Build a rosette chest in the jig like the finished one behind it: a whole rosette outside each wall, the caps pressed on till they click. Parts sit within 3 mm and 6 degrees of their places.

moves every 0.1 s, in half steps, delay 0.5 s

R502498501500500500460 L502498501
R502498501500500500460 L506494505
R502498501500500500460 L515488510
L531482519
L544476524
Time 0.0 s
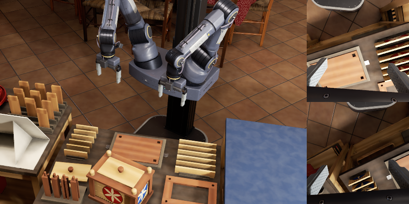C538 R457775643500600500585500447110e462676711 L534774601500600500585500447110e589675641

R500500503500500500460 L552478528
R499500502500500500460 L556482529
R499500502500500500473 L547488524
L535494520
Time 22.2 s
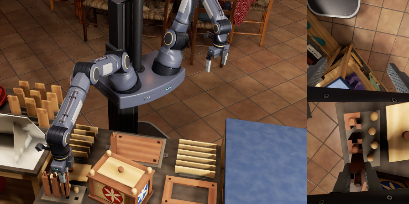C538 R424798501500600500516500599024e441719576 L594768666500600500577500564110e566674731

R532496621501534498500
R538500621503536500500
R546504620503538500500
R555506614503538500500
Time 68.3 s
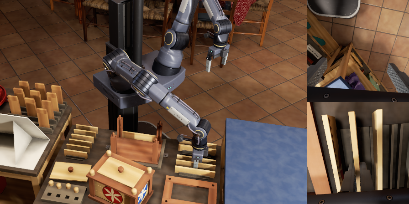C538 R564826548500600499516501599007e502729576 L594768667500600500577500564110e566674731

R430442511502586501500
R429452513502588501500
R427454512500592500500
R426454513500592500500e451444533
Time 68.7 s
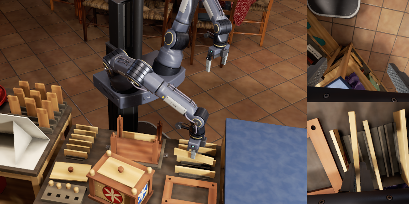C538 R557811550500600499546501589007e493715578 L594768667500600500577500564110e566674731

R428456515500590500500
R426458513500592500500
R429458513500590500500
R426456513502592501500
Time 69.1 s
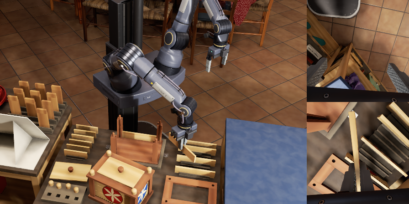C538 R542800552500600499590501543007e483701585 L594768667500600500577500564110e566674731

R426456513502590501500
R427458512500590500500
R426458513500592500500
R428464515500592500500
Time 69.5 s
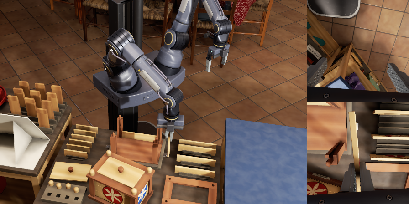C538 R527791555500600499598500478007e474690594 L594768667500600500577500564110e566674731

R426472513500594500500
R429488513500590500500
R435504512500582500500
R451530510500562500500
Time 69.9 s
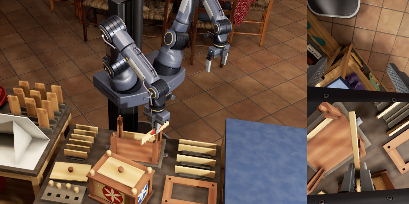C538 R512782557500600500563500423007e465682604 L594768667500600500577500564110e566674731

R468550505500540500500
R485552503502520501500e507512475
R493536502
R499518502
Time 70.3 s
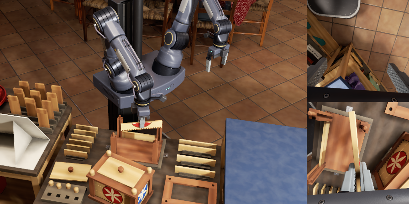C538 R497779560500600500503500400007e458677612 L594768667500600500577500564110e566674731

hold
hold
R499498502
hold
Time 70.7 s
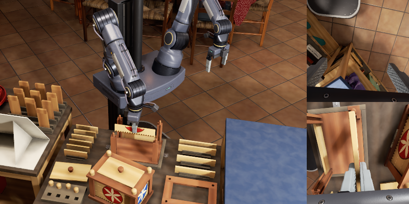C538 R493789560500600501484501401007e459679609 L594768666500600500577500564110e566674731

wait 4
R499508504498500499500
R499518504
R500526503498500499500
R500526500
R499520502
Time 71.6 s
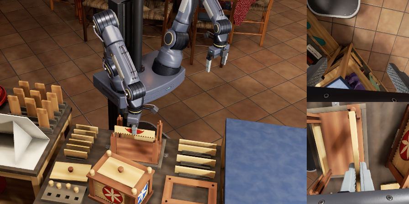C538 R493790560500600501484501401007e459679608 L594768667500600500577500564110e566674731

R499512502
R499504502
hold
hold
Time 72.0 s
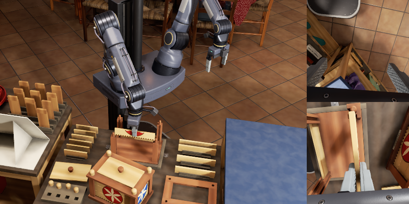C538 R493795561501600500484500401007e461681606 L594768667500600500577500564110e566674731

hold
R499496502
R498492503
R499492502
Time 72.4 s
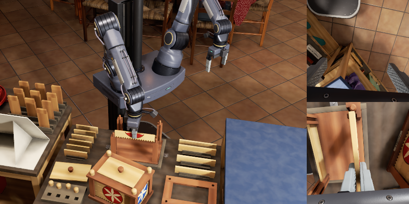C538 R493796561502600500485500401007e461681605 L594768667500600500577500564110e566674731

R497496500500502500500
R498502499
R499506502
hold
R499502502
